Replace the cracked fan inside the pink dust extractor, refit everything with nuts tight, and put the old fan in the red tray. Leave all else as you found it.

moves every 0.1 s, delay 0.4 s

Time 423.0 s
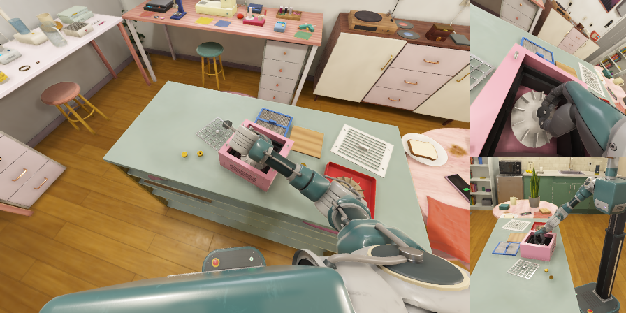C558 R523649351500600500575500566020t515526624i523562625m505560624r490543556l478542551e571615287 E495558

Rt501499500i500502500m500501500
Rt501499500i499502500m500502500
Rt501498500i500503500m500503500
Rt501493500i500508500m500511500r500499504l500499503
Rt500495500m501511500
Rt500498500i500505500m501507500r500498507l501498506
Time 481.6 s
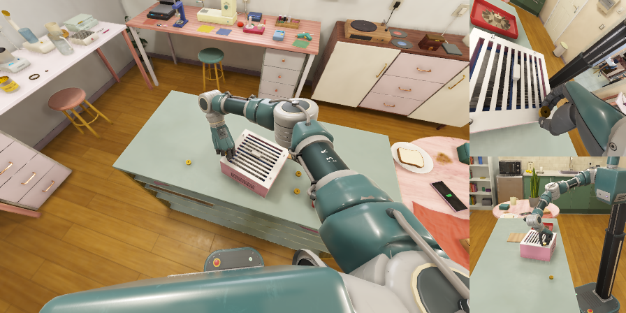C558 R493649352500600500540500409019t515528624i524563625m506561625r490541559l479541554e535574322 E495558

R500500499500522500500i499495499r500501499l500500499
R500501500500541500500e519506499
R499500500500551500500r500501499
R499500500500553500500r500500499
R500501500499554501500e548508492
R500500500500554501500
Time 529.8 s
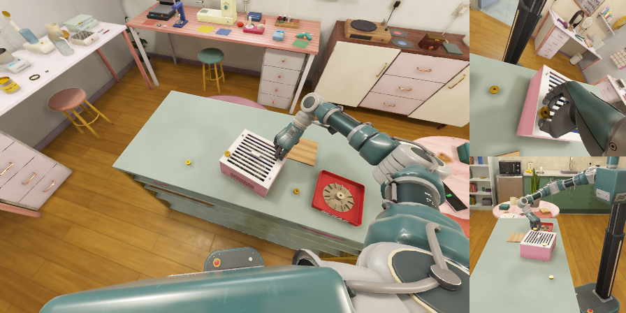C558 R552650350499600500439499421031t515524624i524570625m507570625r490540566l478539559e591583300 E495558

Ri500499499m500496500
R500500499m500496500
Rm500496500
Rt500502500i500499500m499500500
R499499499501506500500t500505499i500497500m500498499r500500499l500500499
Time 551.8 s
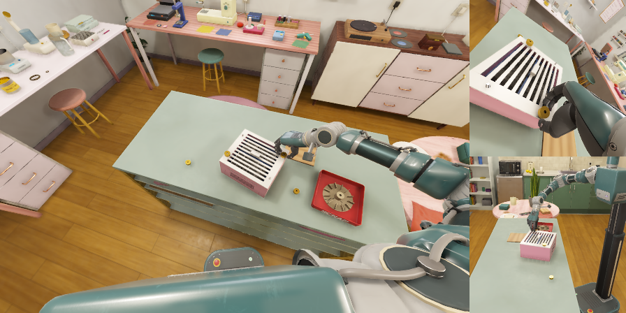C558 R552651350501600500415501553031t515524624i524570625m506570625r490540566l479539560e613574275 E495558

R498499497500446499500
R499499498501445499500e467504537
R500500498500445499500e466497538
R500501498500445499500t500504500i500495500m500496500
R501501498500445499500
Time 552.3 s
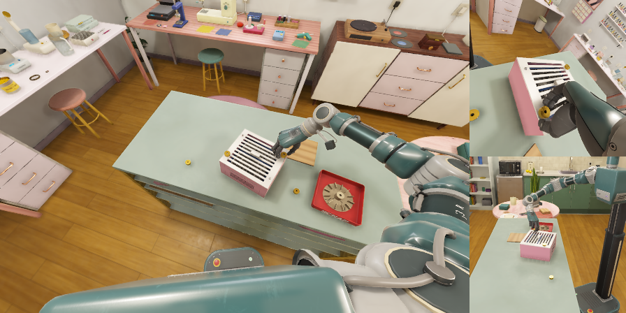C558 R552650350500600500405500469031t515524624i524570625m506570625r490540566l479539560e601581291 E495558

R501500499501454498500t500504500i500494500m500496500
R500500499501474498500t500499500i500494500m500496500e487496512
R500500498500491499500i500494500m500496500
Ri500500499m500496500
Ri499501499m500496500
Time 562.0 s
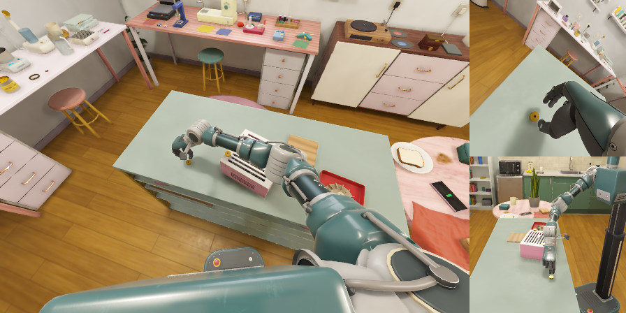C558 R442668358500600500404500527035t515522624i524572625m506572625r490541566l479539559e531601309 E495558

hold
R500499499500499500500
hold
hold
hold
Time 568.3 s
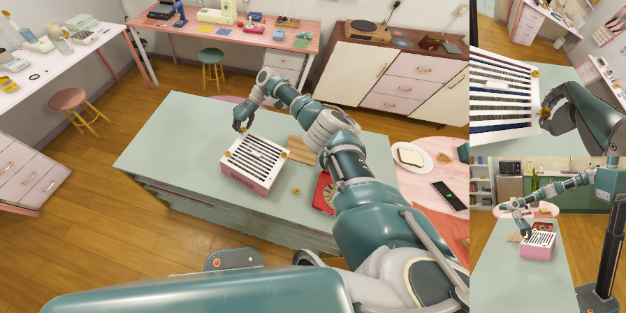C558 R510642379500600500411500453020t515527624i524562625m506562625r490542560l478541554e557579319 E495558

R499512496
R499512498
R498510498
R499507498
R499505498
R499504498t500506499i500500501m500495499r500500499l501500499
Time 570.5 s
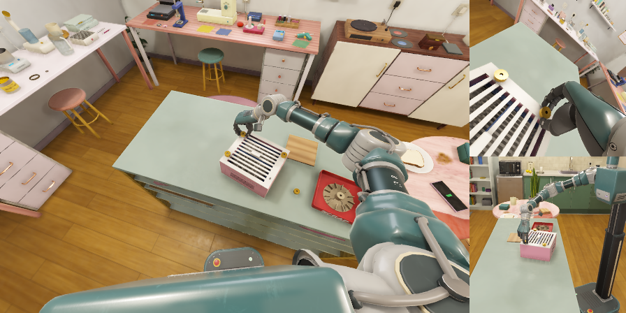C558 R509650378500600500413500549019t513528624i524562625m506561625r490542558l478541552e581584307 E495558

R500500499499549500500
R500500499499551499500
R499499499500552499500
R499499499500551499500
R500499499499551499500
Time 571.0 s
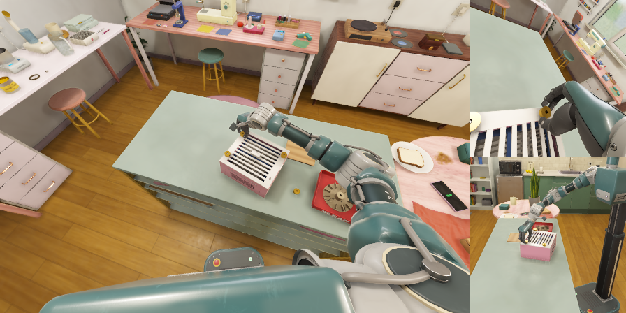C558 R510650378499600500469500595019t514528624i524562625m506561625r490542557l478541552e580596300 E495558

R500499499499551499500
R499499499499542499500t501504499i499498499m500498499e457500511
R499499498499523499500t500501500i500501500m500501500
R499499499500508499500t500499500m500501500
Rt500498500i500502500m500501500
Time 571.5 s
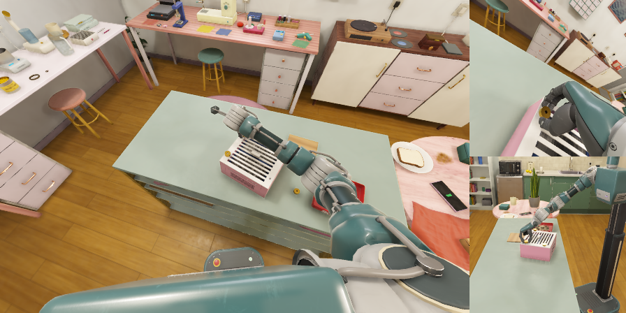C558 R510650379499600500565501576019t515527624i524562625m506561625r490543557l478541552e556607303 E495558

Rt500498500i500502500m500502500
Rt500498500i500503500m500503500
Rt500497500i500504500m500503500
Rt501499500i500504500m500505500r500500502l500499502
R500499498500491500500
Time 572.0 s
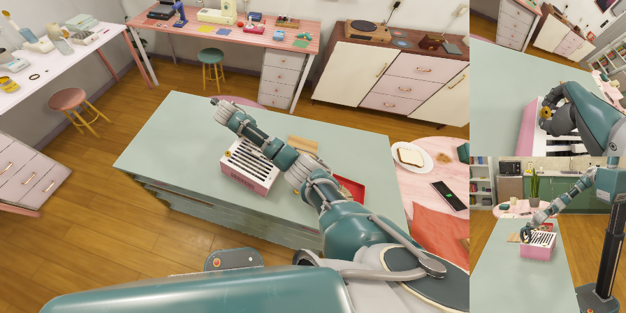C558 R510650379500600500579500561023t514525624i524565625m505563625r490543557l478541552e550606304 E495558

R499498498500471500500m501503500r500497504l501498503
R499498499500456499500r500499503l500499503
R499499498501451499500e547491492
R498500499501450500500r500500502l500500502
R498500499500449500500r500500502
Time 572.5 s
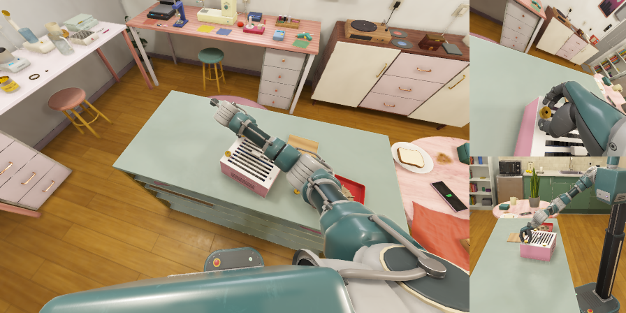C558 R510650379500600500567500574030t515524624i524569625m506569625r490542560l478540555e556606303 E495558

R498499499500449500500r500500502l501500502
R498499498501451501500r500500502
R499499499501453501500
R499499499501457501500l500500501e512475510
R499498500501460501500r500499501
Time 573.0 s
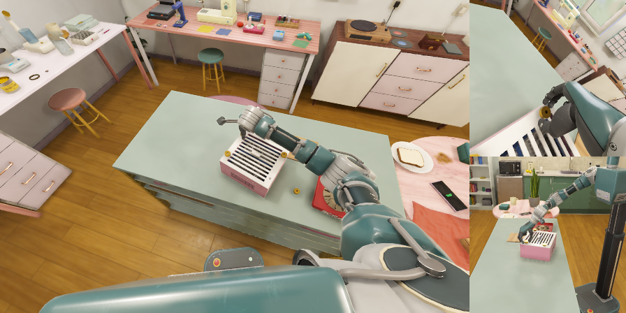C558 R510650379501600499491501600031t515524624i524569625m506570625r490541563l478539558e573601300 E495558

R499499500500461500500
R498499499500460500500
R498499498500459500500
R499499498501455500500
R499499498501452500500t500503500i500497500m500497500
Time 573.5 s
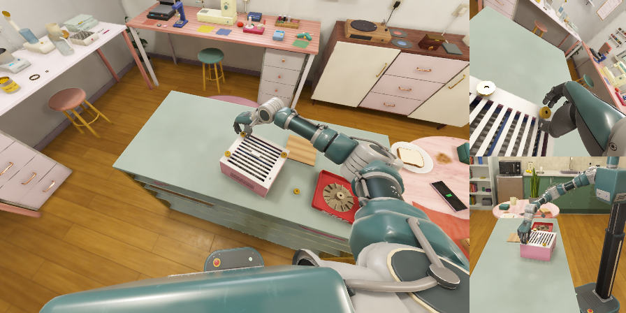C558 R510650378500600500422501562031t515524624i524569625m506570625r490540565l478539559e582591302 E495558

R498498499500452500500t500504500i500496500m500496500
R498499498500456500500t500504500i500496500m500496500
R498499498500472499500t500499500i500496500m500496500
R499498497501488499500i500496500m500496500
Ri500496500m500496500
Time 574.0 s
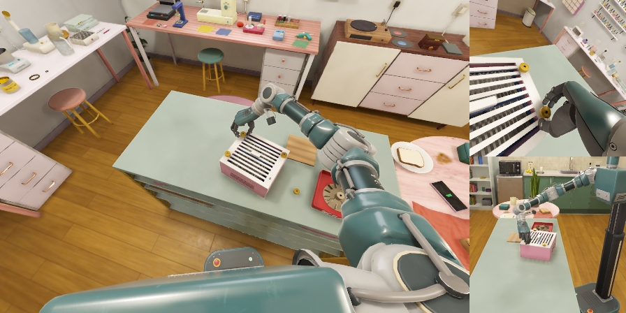C558 R509650378500600500403500478026t515526624i524567625m506567625r490540566l478539559e563587314 E495558

Ri500496500m500496500
Rt500501500i500496500m500496500
R499500499t500502500i499500500m499500500
Rt500507499i499499499m500499499r500500499l501500499
Rt501511497i499497498m500497498r500500497l501500497
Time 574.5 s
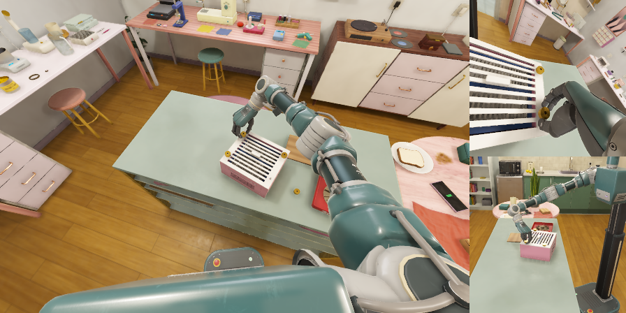C558 R509649378500600500412500453022t515524624i524562625m506562625r490540566l478539559e554584318 E495558

R499500499500503500500t501512497i499494498m500496498
R499500499500519500500r500500497l501500497
R499499499500536500500m500495499r500500497e545513482
R500499498500546500500m500496499l500500498
R500500498500549501500r500500497l500500498
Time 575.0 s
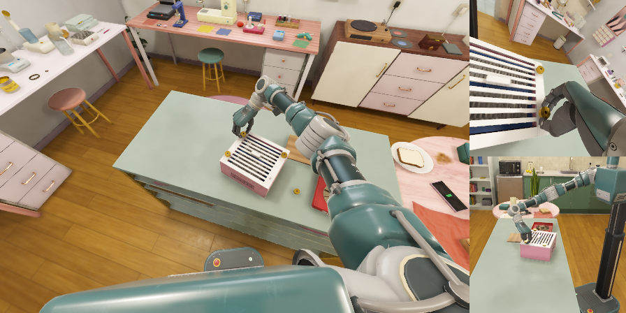C558 R509650378500600500411500455019t515527624i524561625m506560625r490540563l479539557e554584317 E495558

R499499499500548501500
R499500498500545501500i499494498r500501497l500501498
R499500498500542501500e515511483
R499499498500541500500
R499499499500541500500t503510498m499494497r500501499l500501498e500516489
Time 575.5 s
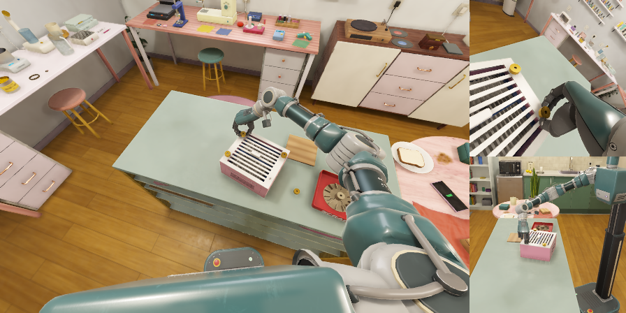C558 R509650378500600500403501523019t514527624i524561625m506561625r490540560l479539554e573589308 E495558

R499500499500543500500
R499499499500547500500
R499499499500549500500r499501499l500501500
R499499499500550499500
R499499499499551499500
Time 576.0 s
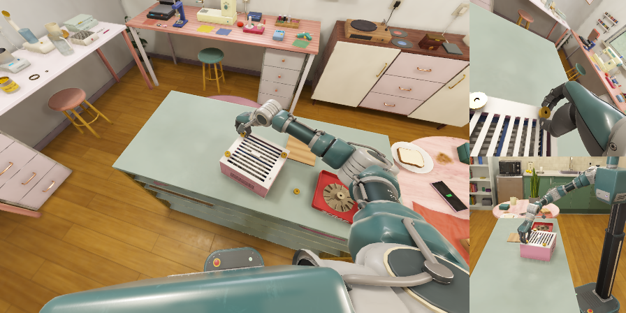C558 R510650378500600499453500588019t514527624i524561625m506561625r490541557l478541551e580596299 E495558

R499499499499552499500e455511510
R499499499500552499500
R499499499500550499500t503509499m500496499r500501500
R499499498499535499500t501504500i500498500m500498500
R499499498499516499500t500500499i500501500m500501500r500499500
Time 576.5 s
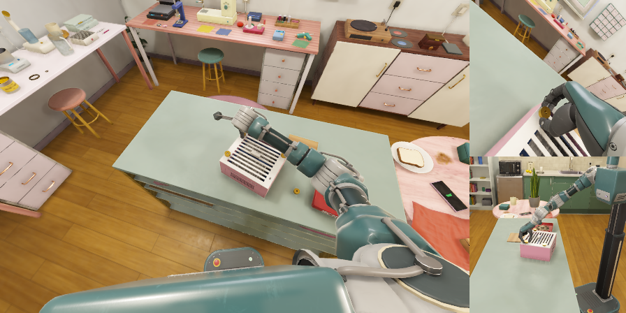C558 R510650379499600499542501591019t514527624i524561625m506560625r490542556l478542551e563606301 E495558

R499499499t500499500i500501500r500499500
Rt501498500i500502500m500502500
R499499499500484499500t501498500i500503500m500502500
R499499499500464499500t501497500i500504500m500504500e537497494
R500500499501452500500
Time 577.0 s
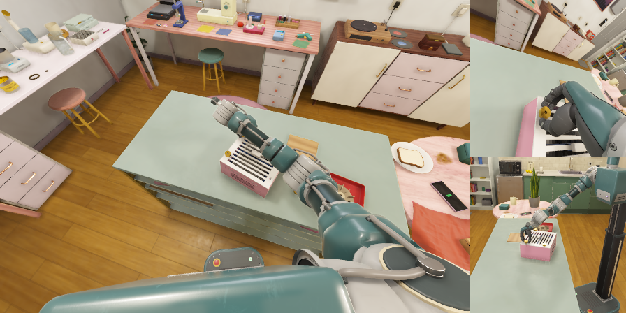C558 R510650379499600500581501559022t513525624i524562625m506562625r490542556l478542551e549607304 E495558

R499500499501449500500t500500499i500504500m500504500r500500501l500499501
R498500498500449500500t500501500m500504500r500499504l500500503
R498499499500449500500i500503500l500499504e539482496
R498499499501450500500m501502500r500499506l501498506
R499499499501451500500l501498504
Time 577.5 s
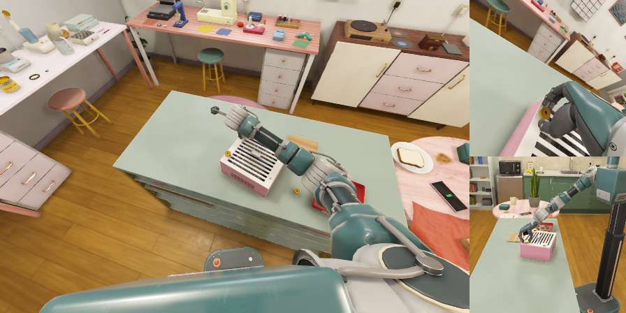C558 R510650379500600500540500592029t514522624i524566625m506566625r490542556l478542551e561606301 E495558

R499499499501454500500t501500500r500500504l500500502
R499498500501458501500l500500501e510478510
R499499500500460501500r500500502
R500499500500461500500
R499499499500460500500l501500501
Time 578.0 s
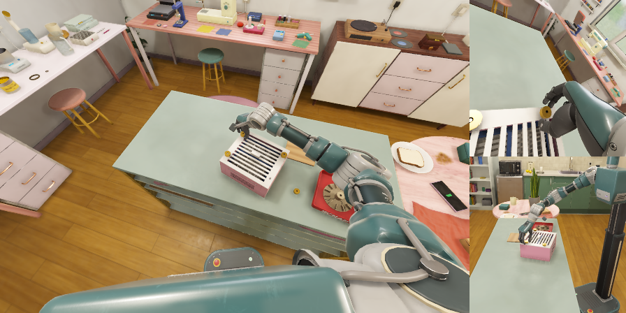C558 R509650378501600500445501583032t515523624i524570625m507570625r490540564l478540558e581595300 E495558

R498498499501457500500
R498499498501453500500l501499501
R498499498500451500500t500505500i500495500m500495500
R498499498500453500500
R499498498500461500500i500495500m500495500
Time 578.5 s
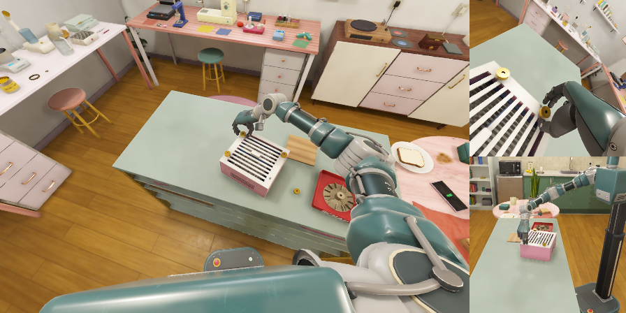C558 R509650378501600500403501524032t515523624i524570625m507570625r490540566l479540559e575590307 E495558

R499498498500478499500t500499500i500495500m500495500
Ri500495500m500495500
R500499498501499499500i500495500m500495500
Ri500495500m500495500
R501500498t499505499i499499499m500499499
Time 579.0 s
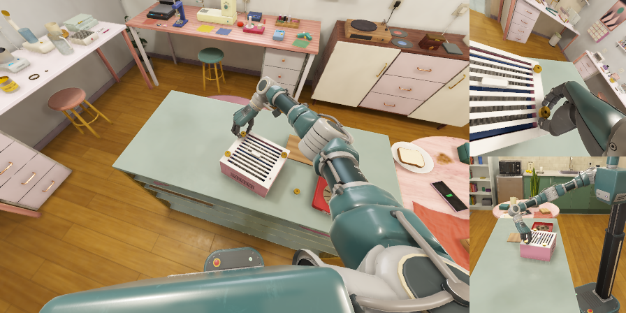C558 R509649378499600499411499454023t516525625i524564625m507564625r490540566l479539560e554584317 E495558

Rt500509498i499497498m499498498r500500498l500501498
Rt501513497i498496498m499496497r500500497l500500497
Ri499494499m500494498r500500497l501500497
Rm500494498r500500497l501500497
Ri499494498r500500497
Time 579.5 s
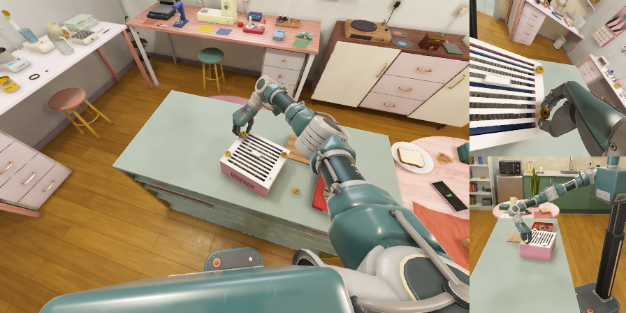C558 R510649378500600500411500454020t515526624i524561625m506561625r490540566l479539559e554584318 E495558

Rr500500497l500500498
Rr500500497l500500498
hold
Rr500501497l500501498
R500499498500501500500
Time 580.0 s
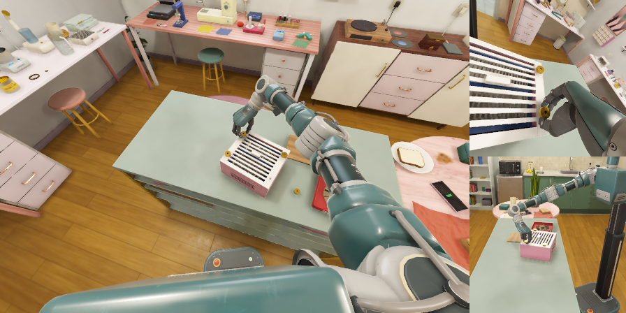C558 R510649378500600500411500454019t516527624i524561625m506561625r490540560l479539554e554584318 E495558

R500499499500515500500
R500500499500533500500r500501499l500501499e541512483
R500500498500545500500
R500500498500549500500
R500499499500548501500r499501499l500501499
R500500498500545501500
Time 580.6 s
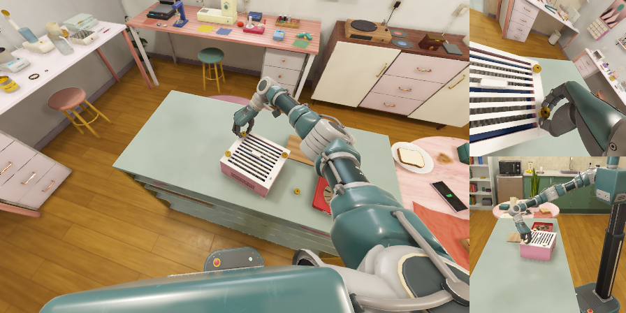C558 R510650378500600500403500475019t516527624i524561625m506561625r490541557l478541552e563587314 E495558

R499500498500543501500e518511482
R500499498500542501500e509516484
R500499499500541500500
R500500499500543500500
R500500498500546500500
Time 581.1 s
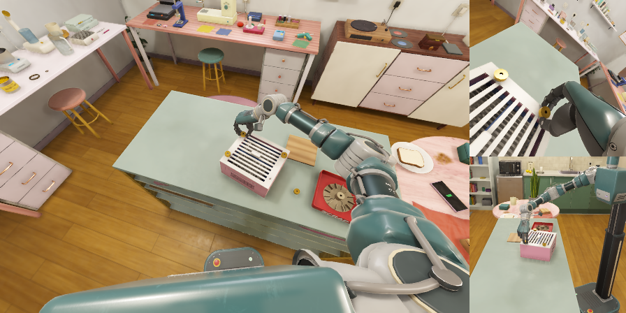C558 R510650378500600499413501549019t515528624i524561625m506562625r490542556l478542551e579590305 E495558

R500499499500548500500
R500499499500550500500
R499499499500551500500
R499499499499551500500e455512509
R500499499499551500500
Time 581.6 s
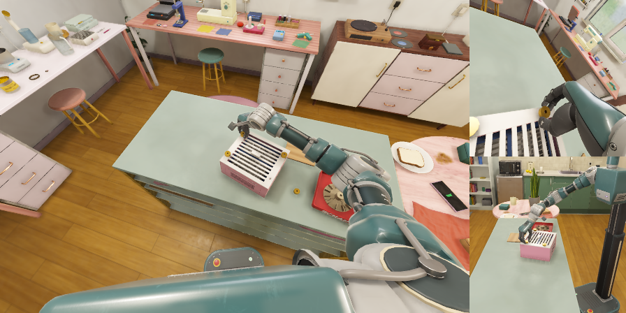C558 R510650379499600500483500599019t516528624i524562625m506561625r490542556l478542551e576601298 E495558

R500499499499550499500t501509498r500501500
R499499498499538499500t500505499i499497499m500497499
R499499498500519499500t500501500i500501500m500501500r500499500
Rt501500500i500502500m500502500r500499500
R499499498500501500500t501499500i500502500m500502500
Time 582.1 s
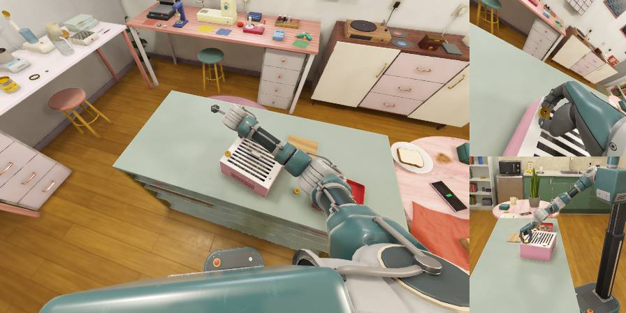C558 R511650379499600500569501572019t515526624i524560625m506560625r490542556l478542551e554608302 E495558

R499499499500488500500t501498500i500502500m500502500e513498500
R499499500500467500500t500497500i500503500m500503500
R499499500500453500500i500507500m500507500r500499504l500499501
R499500498501449500500t499499500i500506500l501498505e548492491
R498500498501449500500t500501500r500499507l500498504
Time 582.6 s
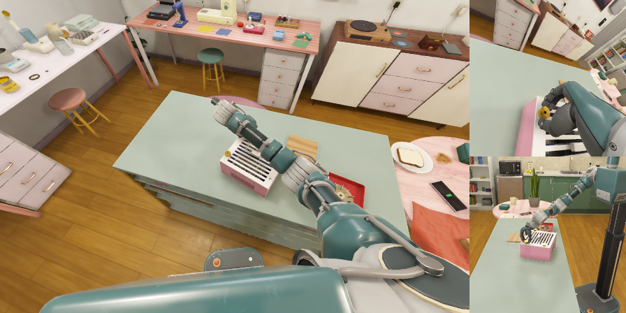C558 R511650378500600500577500564024t516525624i524563625m506563625r490542556l478542550e550608303 E495558

R498500498501449500500m500501500l501499505
R497499499501449500500t500501500r500500504l501499504
R498499499501450500500l501499504
R498498499501453501500r500500502l500500502
R498499499500456501500l500500501e512476510
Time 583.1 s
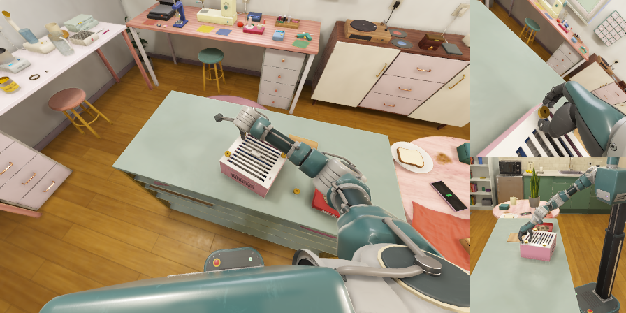C558 R510650379501600499498501600032t515523624i524570625m506570625r490540563l478540555e573603299 E495558

R499499499500459500500
R499498499501460500500
R498498499501459501500
R498499499500457500500
R499499499500453500500
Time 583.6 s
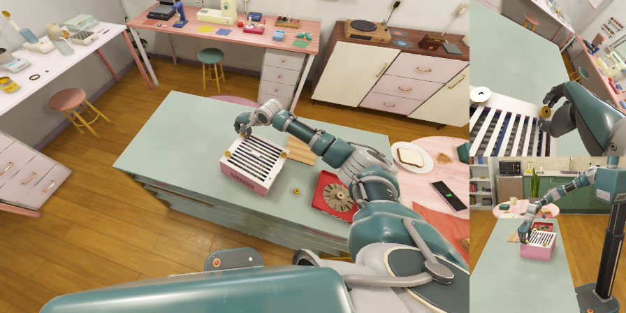C558 R510650378501600499424501565032t515524624i524570625m506570625r490540566l479539559e581592302 E495558

R498499498500452500500t500505500i500495500m500495500
R498499498500453500500
R499499497501460500500t500505500i500495500m500495500
R499499497501476500500t500499500i500495500m500495500
R500499498500491499500i500495500m500495500
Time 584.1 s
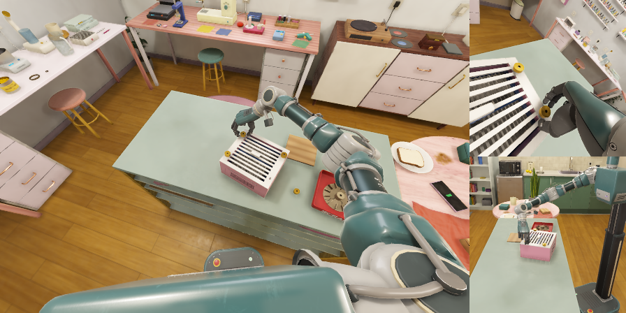C558 R510650378500600500401500490029t515525624i524569625m506569625r490540566l479539559e567589312 E495558

Ri500495500m500495500
Rt500502500i499499500m500499500
Rt500506499i499498499m500498499
Rt500510497i499496498m500496497r500500497l500501498
R500500498501506500500t500512497i499493498m500494497l501500497
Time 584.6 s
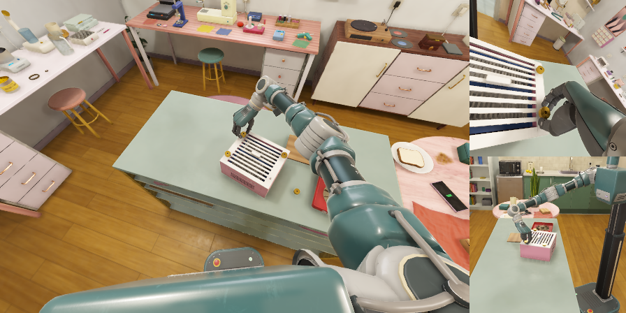C558 R510649378499600500412499453021t515525625i524562626m506562626r490540566l479539559e553584318 E495558

R499500498501522500500r500500497l501501497
R499499499500538500500t501510498r500500497l501501498e546514480
R500499499500547500500r500500497l500500498
R500500499500549501500r500500497l500500498
R500499499500548501500
R499500499500545501500r500501497l500501498e524507481
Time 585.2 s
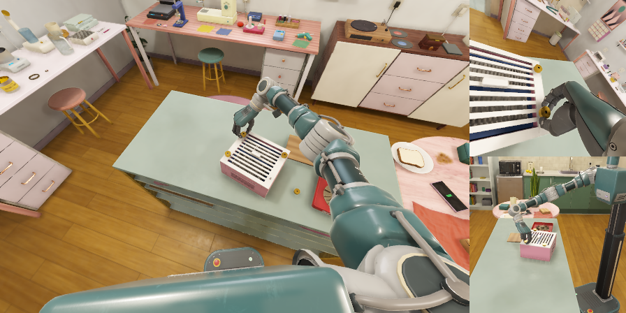C558 R510650378500600500404500473018t514528624i524562626m506561625r490540563l479540556e565588313 E495558

R500500499500543501500e512515482
R500499499500543500500
R500500499500543500500t503510498r500501498l500501498
R500500499500545500500
R500499499500548500500
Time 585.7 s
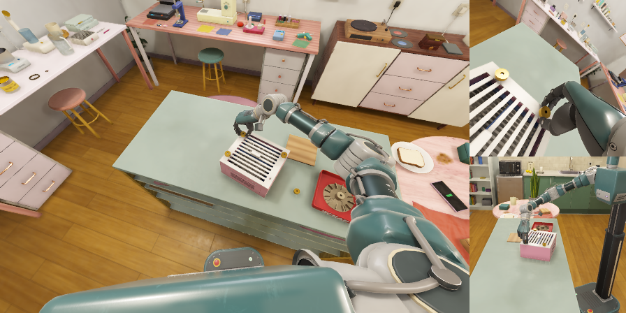C558 R510650378500600500416500555018t514528624i524562626m506561625r490541558l478541553e581593302 E495558

R500499499500550500500r500502499
R500500499500550500500
R500500499499550500500
R500499499499551499500
R500499499499551499500e450504513
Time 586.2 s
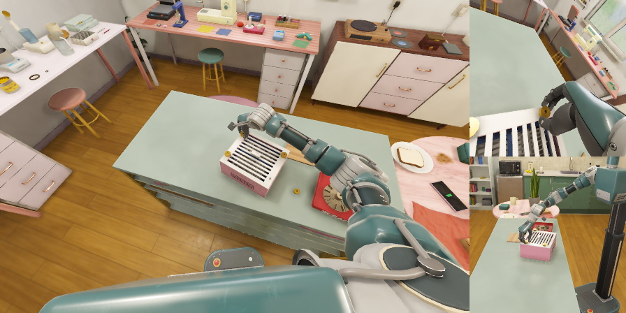C558 R510650379500600500484500599018t515528624i524562626m506561625r490542556l478542551e574603298 E495558

R500499498499545499500t501507498i499496498m500497499
R500499498499527499500t500502500i500499500m500499500
Rt501500500i500501500m500501500
R499499499500502500500t501499500i500502500m500502500
R499500499500495500500t501499500i500503500m500503500
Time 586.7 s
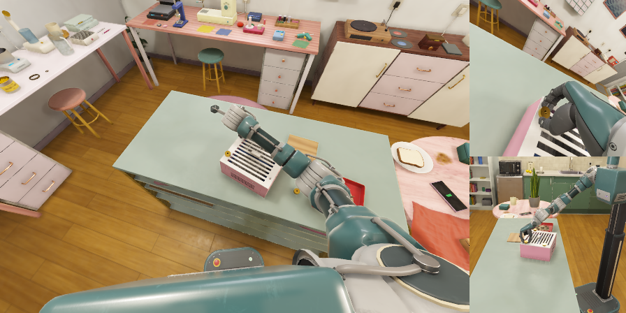C558 R511650379499600500569500573019t515527625i524562626m506560625r490543555l478542551e552608302 E495558

R498499500500476499500t500498499i500503500m500503500
R499499499500458499500t500495499i500507500m500507500r500499502l500499501e541497493
R500499498500451500500t500497500r500496504l501497503
R499500498501449500500t499500500i500503500r500499505l501498505
R497500499501449500500t500502500m500502500r500499503
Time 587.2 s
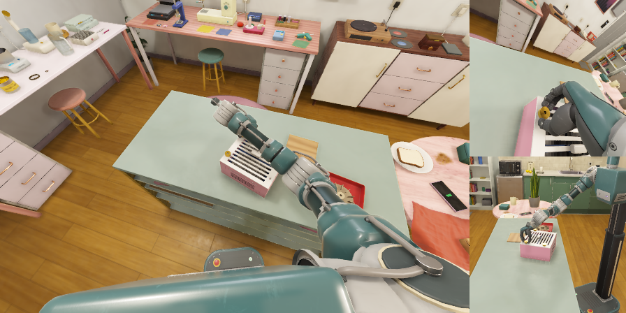C558 R511650379500600500575500566024t516525625i524565626m506563625r490543555l478542551e553608302 E495558

R497499499500449500500r499501505l500500502e537480498
R498499499500450501500t500501500l500500503
R499499499501452501500
R499499499501456501500r500500502
R498498499501458500500l501500502e506479512
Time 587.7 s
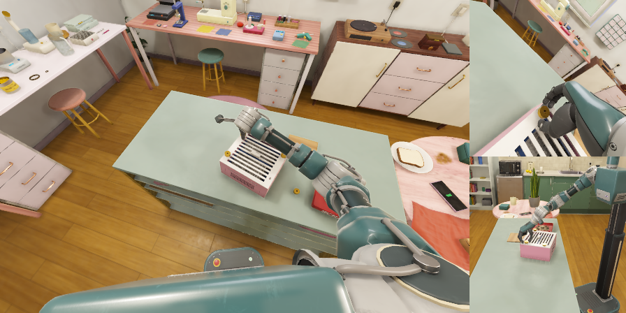C558 R510650379501600499495501600032t515523624i524570626m506570625r490541561l479539555e574603298 E495558

R498498499501459500500
R499498499500460500500r500499501
R499499498500459500500
R499499498500455500500
R498500498500452500500t500503500i500496500m500497500
